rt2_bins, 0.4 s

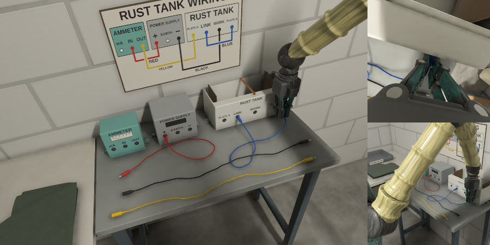R 659 -416 877, 0 0 -100, -33 -94 0, 10. Camera 202 278 1503, 67 -37 -64, -56 -82 -11

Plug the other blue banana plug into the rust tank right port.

0 141 123 128 128 128 128 255
